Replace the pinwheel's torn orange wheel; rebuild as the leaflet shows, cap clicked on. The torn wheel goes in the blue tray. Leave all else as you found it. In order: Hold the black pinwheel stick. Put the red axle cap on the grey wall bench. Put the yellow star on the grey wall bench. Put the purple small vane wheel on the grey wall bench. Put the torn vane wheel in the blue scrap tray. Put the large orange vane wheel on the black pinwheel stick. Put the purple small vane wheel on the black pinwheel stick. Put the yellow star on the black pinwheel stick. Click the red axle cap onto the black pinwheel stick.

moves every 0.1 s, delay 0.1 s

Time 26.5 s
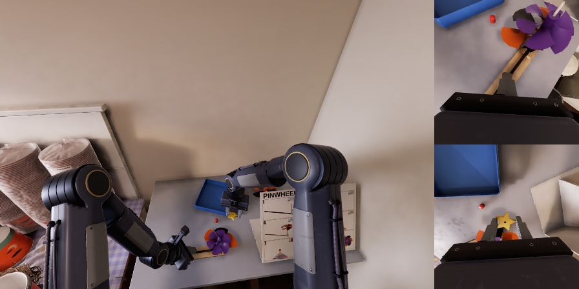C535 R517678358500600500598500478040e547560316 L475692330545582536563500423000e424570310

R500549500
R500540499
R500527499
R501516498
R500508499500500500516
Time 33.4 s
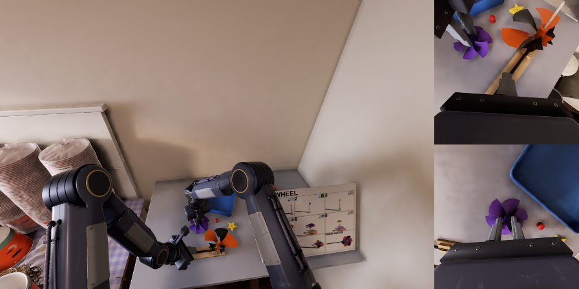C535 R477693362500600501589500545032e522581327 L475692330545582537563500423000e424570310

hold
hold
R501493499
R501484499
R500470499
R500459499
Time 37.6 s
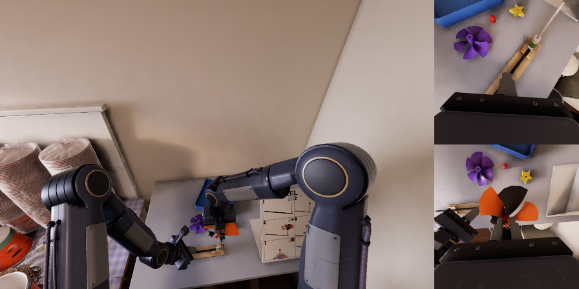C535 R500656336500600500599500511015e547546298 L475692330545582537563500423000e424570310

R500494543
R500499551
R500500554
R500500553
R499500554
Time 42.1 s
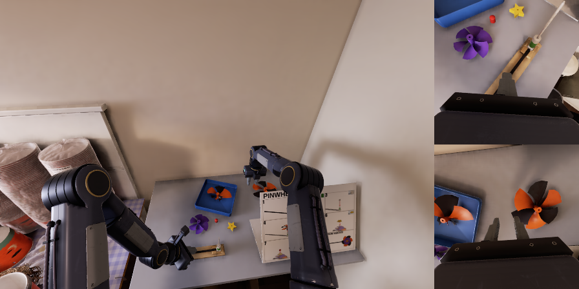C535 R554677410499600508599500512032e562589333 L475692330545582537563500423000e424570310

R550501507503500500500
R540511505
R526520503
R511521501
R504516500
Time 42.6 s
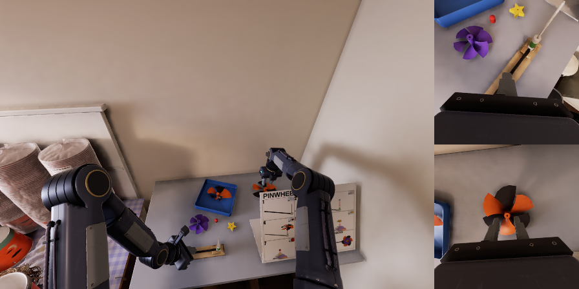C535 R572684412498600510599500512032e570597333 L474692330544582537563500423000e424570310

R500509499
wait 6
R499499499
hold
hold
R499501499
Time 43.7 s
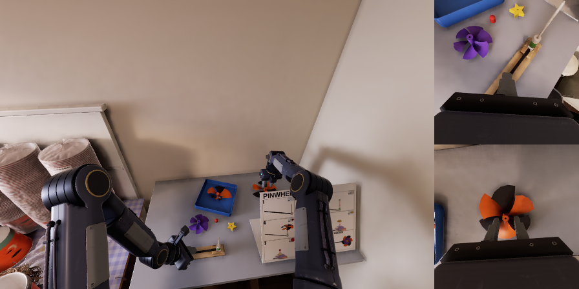C535 R572686412499599510599500512032e570598333 L475692330545582537563500423000e424570310

R499504499
R499509499
R499513499
R498511499
R498507499
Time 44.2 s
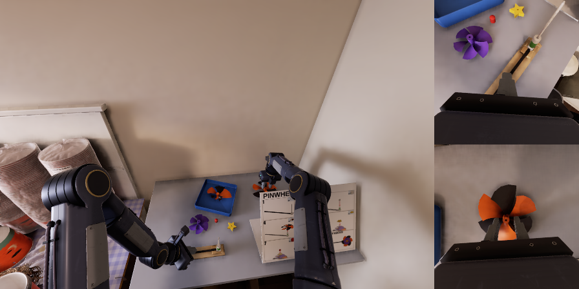C535 R571690412499600510599500512032e569601334 L474692330545582537563500423000e424570310

hold
hold
R500499499
R500499499501500500468
hold
hold
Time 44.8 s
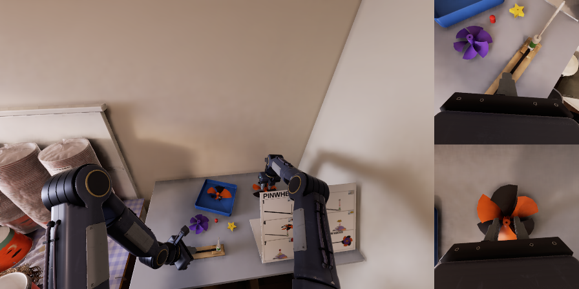C535 R571692412499599510599500512032e569602334 L475692330545582537563500423000e424570310

hold
hold
hold
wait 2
R500492499
R500484499
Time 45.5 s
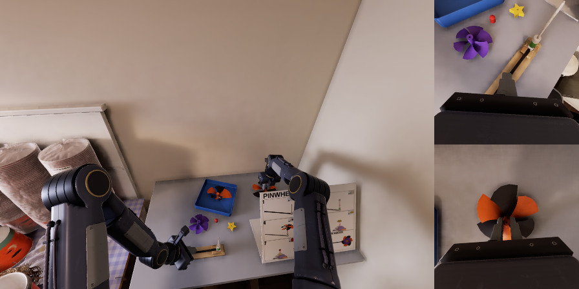C535 R571691412499599511599500512014e570601334 L474692330545582537563500423000e424570310

R499469499
R499457498
R499446498
R496443498
R487446495
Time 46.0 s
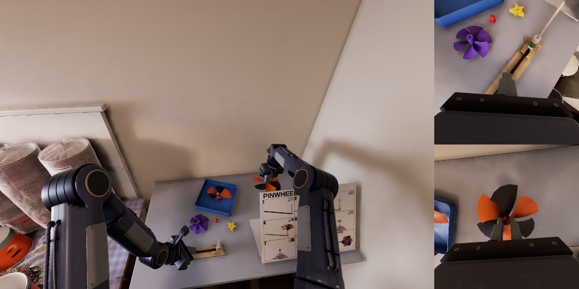C535 R571670412499599511599500512014e569589330 L474692330545582537563500423000e424570310

R475452491
R461466487
R451481484499500500500
R445493483
R445497482e482486495
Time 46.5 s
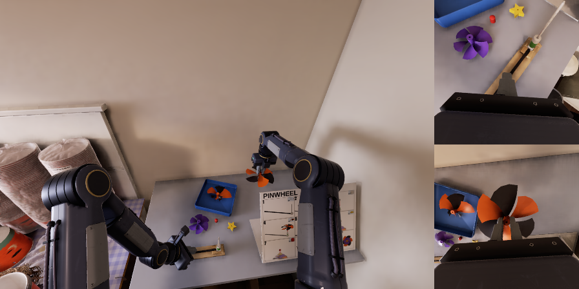C535 R551655406499599510599500512014e561575325 L475692330545582537563500423000e424570310

R447499481
R447499479
R448499473
R452499469
R456499463
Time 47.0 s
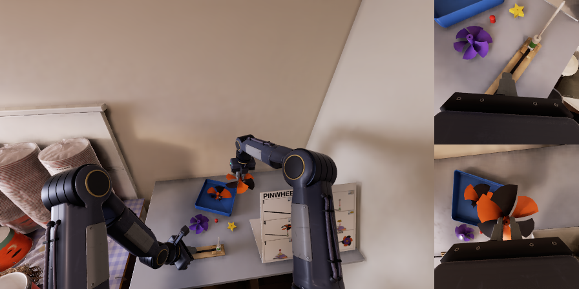C535 R524655395499599511599500512014e552566321 L475692330545582537563500423000e424570310

R462499459
R468499453
R473499448
R479499445
R484499444
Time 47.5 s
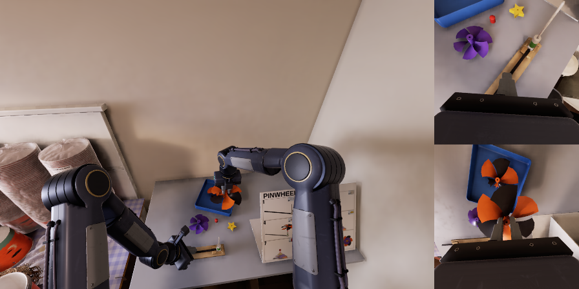C535 R508655374499599511599500512014e547557313 L475692330545582537563500423000e424570310

R489499443
R491500443
R492500442
R492500445
R493505453
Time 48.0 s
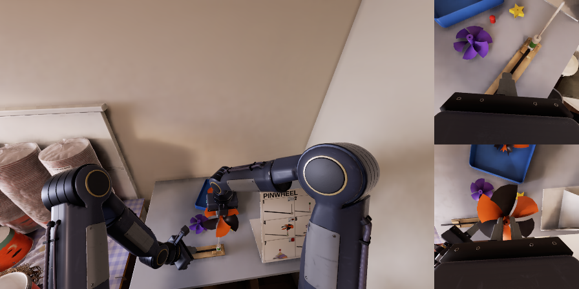C535 R502655342499599511599500512014e547545296 L475692330545582537563500423000e424570310

R494510463
R497514479
R499514491
R500509497
R500503499
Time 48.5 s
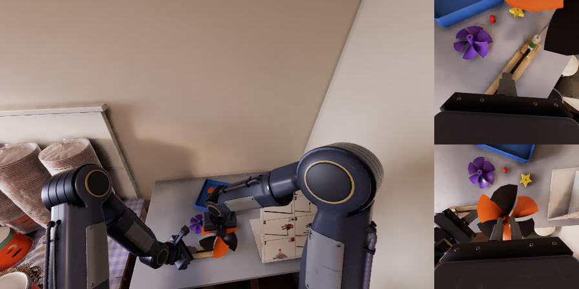C535 R500661332499599510599500512014e544545295 L475692330545582537563500423000e424570310

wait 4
R501500499
hold
hold
hold
R500502500
R500504500
R501506499
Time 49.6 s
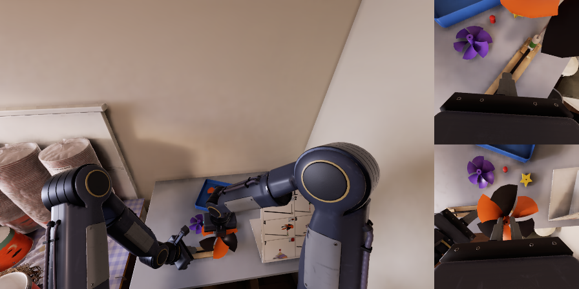C535 R500662332499599510599500512014e543545296 L475692330545582537563500423000e424570310

R501506498
hold
R500501499
hold
hold
R500503500e500502505
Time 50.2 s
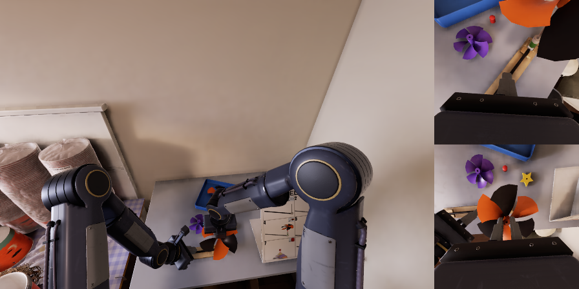C535 R500664332499599510599500512014e542545297 L475692330545582537563500423000e424570310

R500509499e497504508
R500517499
R501524499
R500528499
R500528499
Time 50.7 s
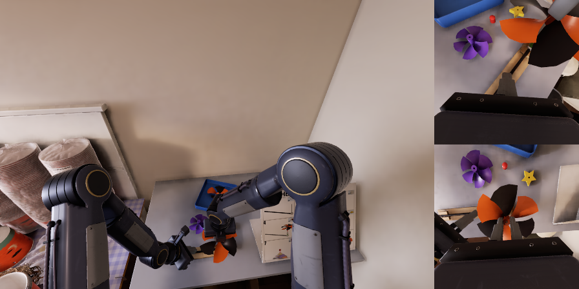C535 R500673332499599510599500512014e537550303 L475692330545582537563500423000e424570310

R500521499
R501513499501500500518
R501505499
hold
hold
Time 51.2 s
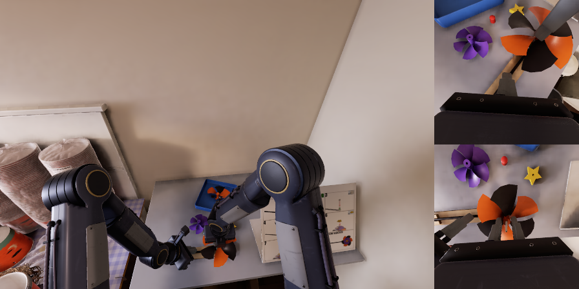C535 R500680332499599511599500512032e532552305 L475692330545582537563500423000e424570310

hold
R500500499
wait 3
R500493500
R500486500
R501473499
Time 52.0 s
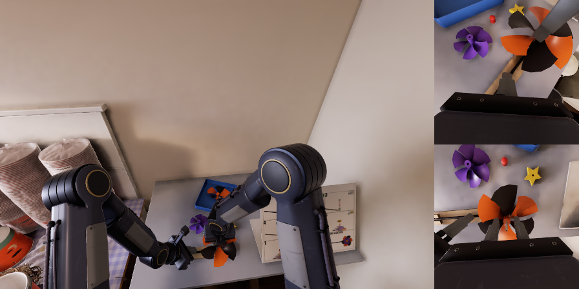C535 R500678332499599511599500512032e532552305 L475692330545582537563500423000e424570310

R500464500
R495461505499499500500
R489466512498496500500
R480478524497492499500
R473490534497488499500
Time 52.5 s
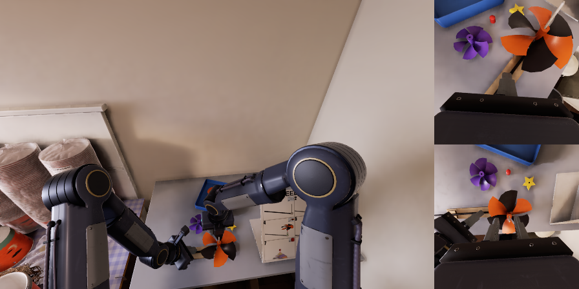C535 R496661338498600509598500517032e542547300 L475692330545582537563500423000e424570311

R468499539496486499500
R468502539496486499500
R470509536496486499500
R472518534496485499500
R479532526498490499500
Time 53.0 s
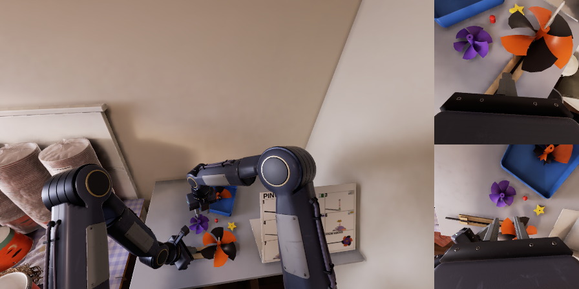C535 R480664357500600500591500542032e532562317 L475692330545582537563500423000e424570310

R486543518
R493546508e486530519
R498543503
R501531499
R501519499
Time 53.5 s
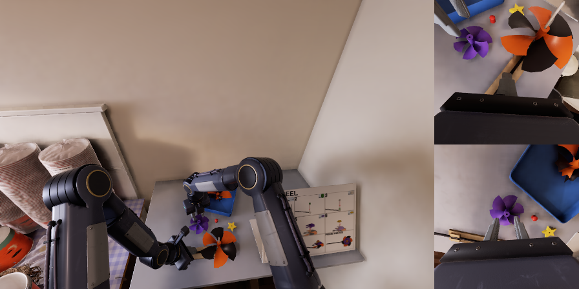C535 R477685362500600500589500545032e525577325 L475692330545582537563500423000e424570310

R501508499
R500503499
hold
hold
R501501499
R501504499
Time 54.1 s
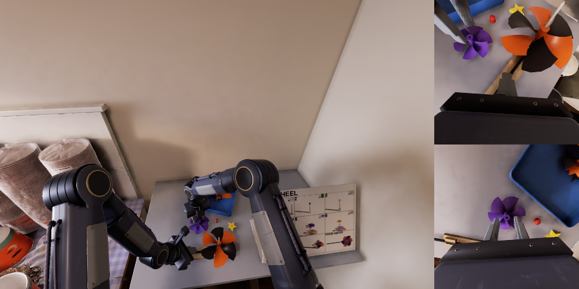C535 R477688362500600500589500545032e524578326 L475692330545582537563500423000e424570310

R501510499
R500513500
R500511500
R501507499
R501503499
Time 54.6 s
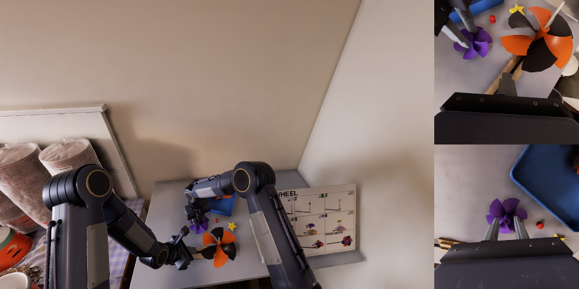C535 R477693362500600500589500545032e523581327 L475692330545582537563500423000e424570310

hold
hold
R500499499500500500468
hold
hold
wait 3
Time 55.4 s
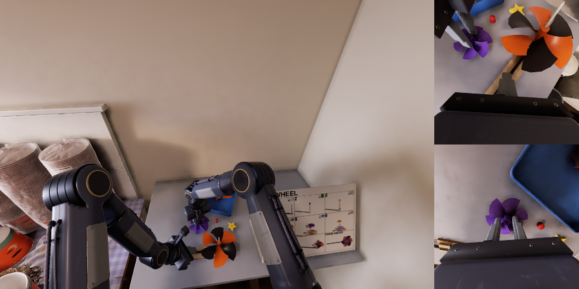C535 R477693362500600500589500545016e523582327 L475692330545582537563500423000e424570310

hold
hold
R501494500
R501487500
R500474499
R500464499
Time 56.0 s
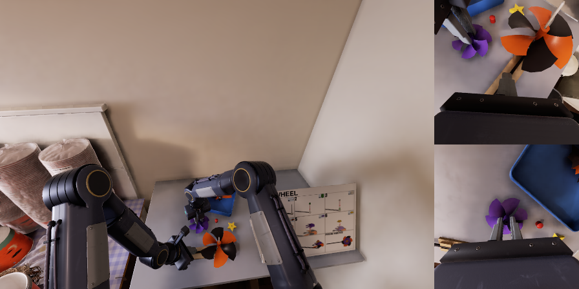C535 R477690362500600500589500545015e524578326 L475692330545582537563500423000e424570310

R500453499
R501450498
R504448494
R509452488500501500500
R518462478500506500500
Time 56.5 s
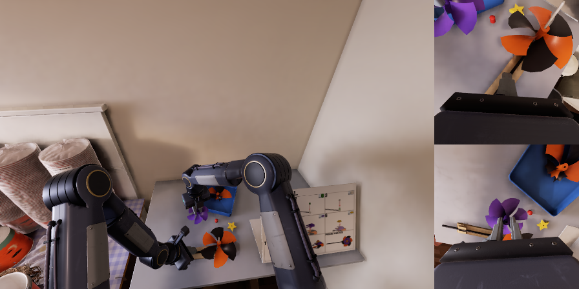C535 R478666361500600500589500545015e531564318 L475692330545582537563500423000e424570310

R524473469500511500500
R529485464499514500500
R531494461499514500500
R532499460499514500500e523481476
R532501460500513499500e522483476
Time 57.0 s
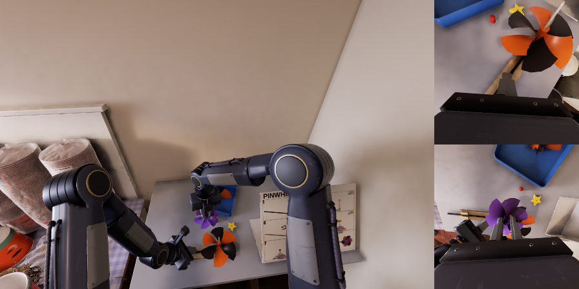C535 R489656347499600500596501528015e540552307 L475692330545582537563500423000e424570310

R526506468500510499500
R518512477500507500500
R509515487499504500500
R504513495
R501507499
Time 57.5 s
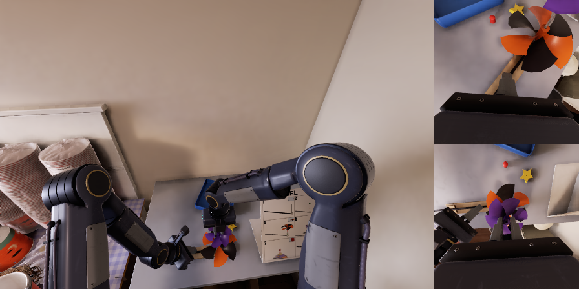C535 R500661332500600500599500512015e546548300 L475692330545582537563500423000e424570310

hold
hold
R500502499
R500504499
R500506499
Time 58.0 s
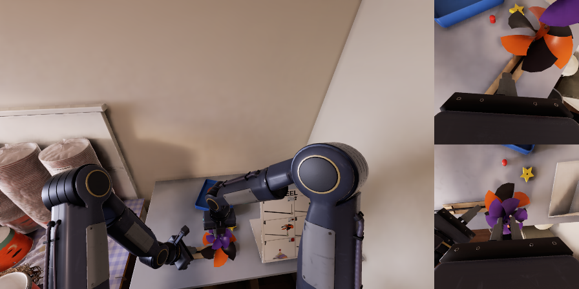C535 R500663332500600500599500512015e545548301 L475692330545582537563500423000e424570310

R500506499
hold
hold
hold
R500504499
R500509499
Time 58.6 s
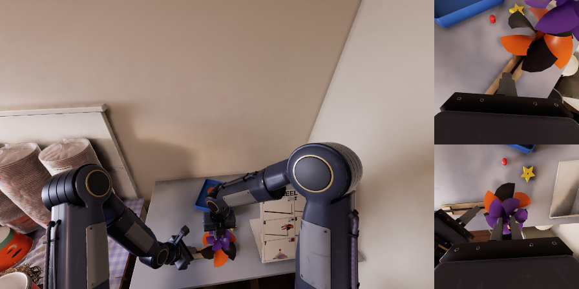C535 R500665332500600500599500512015e544549302 L475692330545582537563500423000e424570310

R501516499
R501520500
R501518499
R500512499501500500517
hold
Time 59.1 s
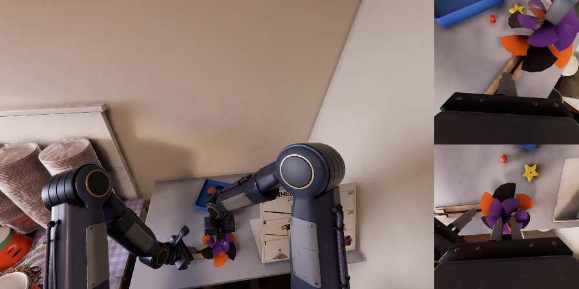C535 R501673332500600500599500512015e540552307 L475692330545582537563500423000e424570310

hold
hold
hold
hold
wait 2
R500494499
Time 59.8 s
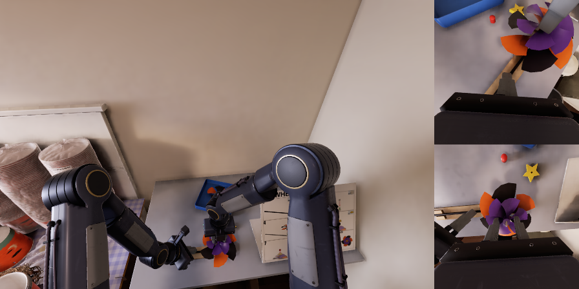C535 R500674332500600500599500512032e540552307 L475692330545582537563500423000e424570310

R500486500
R502474502
R505466506500501500524
R512472518500507500500
R520483531500513500500
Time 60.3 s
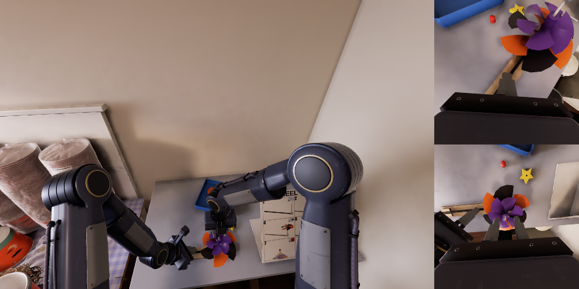C535 R503662336500600501600500508032e546548301 L475692330545582537563500423000e424570311

R525495539499517500500
R527503542500518500500
R524514538500516500500
R520524531500513500500
R513537520500507500500
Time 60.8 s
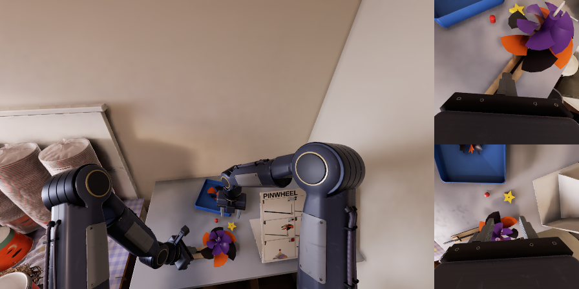C535 R515666355500600499598500480056e549554309 L475692330545582537563500423000e424570310

R508547512
R504550505501500500500
R501546501
R499533499
R500520499
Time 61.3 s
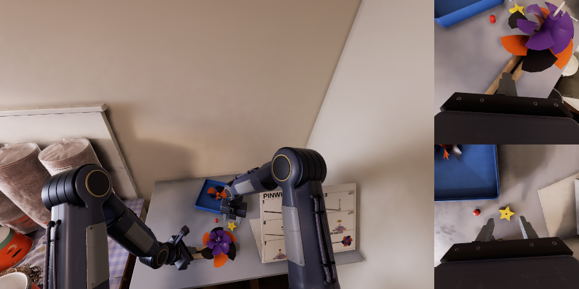C535 R517689358500600500598500478056e544566321 L475692330545582536563500423000e424570310

R501508499
R500503499
R500500499
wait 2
R500501499
R501504499
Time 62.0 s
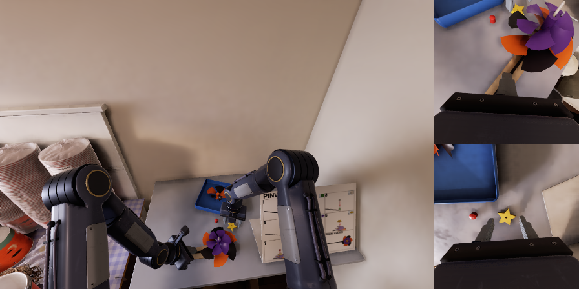C535 R517691358500600500598500478056e543568322 L475692330545582537563500423000e424570310

R502509499
R502512499e501510507
R502511499
R501507499500501500500
hold
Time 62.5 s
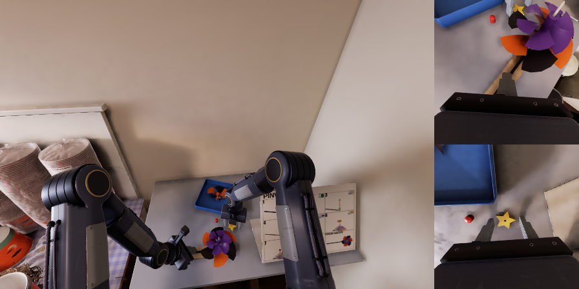C535 R518696358500600500598500478056e543571325 L475692330545582537563500423000e424570310

R500501499
hold
R500500499500500500479
hold
hold
hold
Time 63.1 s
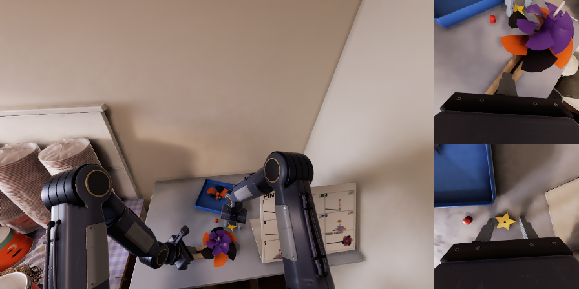C535 R518697358500600500597500477056e543571325 L475692330545582537563500423000e424570310

hold
hold
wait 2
R500493499
R500484499
R500471499
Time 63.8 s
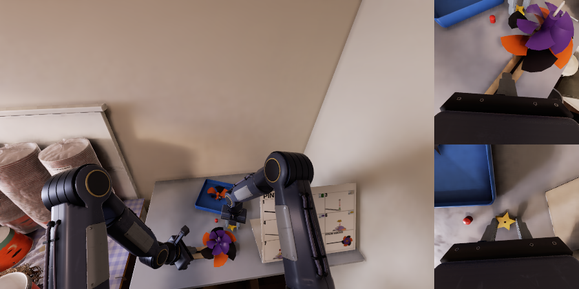C535 R518695358500600500597500477040e543569324 L475692330545582537563500423000e424570310

R500460500
R500449500
R499447497
R496449491500499500500
R491455484500497500500
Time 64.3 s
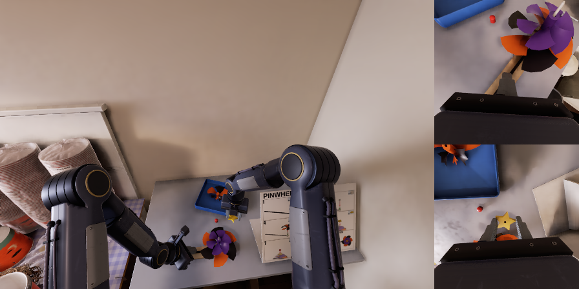C535 R517672358500600500597500477040e549556311 L475692330545582537563500423000e424570310

R485467475500491500500
R480478467500485500500
R476490460500483499500
R474497457499483499500
R477505462499485500500
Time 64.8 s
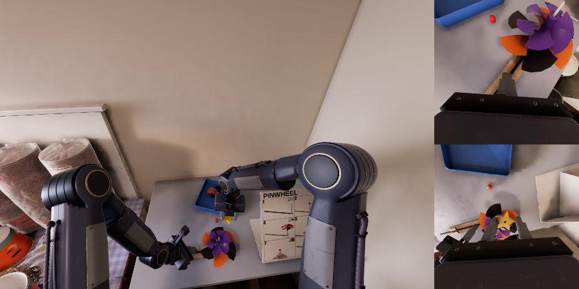C535 R508660342500600501600500498040e548548301 L475692330545582537563500423000e424570310

R482511470500488501500
R490515482
R497514493500498500500
R500509498
hold
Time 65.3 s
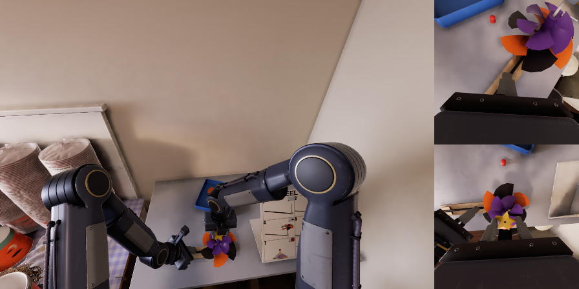C535 R501665332500600500599500512040e544549302 L475692330545582537563500423000e424570310

hold
hold
R500501499
R500504499
R500506499
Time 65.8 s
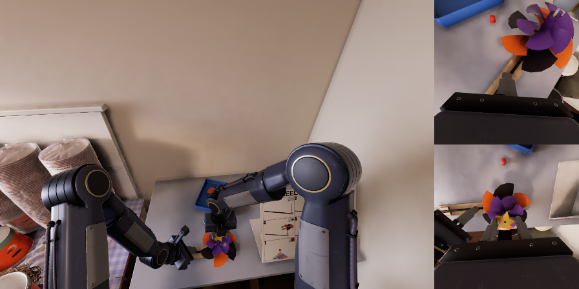C535 R501667332500600500599500512040e543549302 L475692330545582537563500423000e424570310

R500506500
hold
hold
hold
R501503499
R501507499
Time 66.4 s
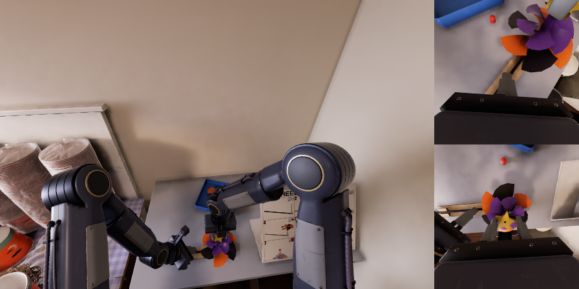C535 R501668332500600500599500512040e542550303 L475692330545582537563500423000e424570310

R500509499
R500508499500500500516
hold
hold
hold
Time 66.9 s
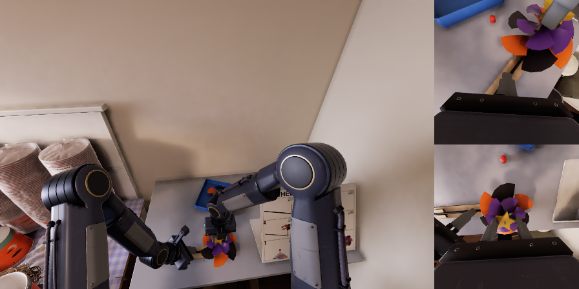C535 R501672332500600500599500512050e541551305 L475692330545582537563500423000e424570310

hold
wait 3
R500494499e506499500
R500487500
R500477503
R500471508500500500476
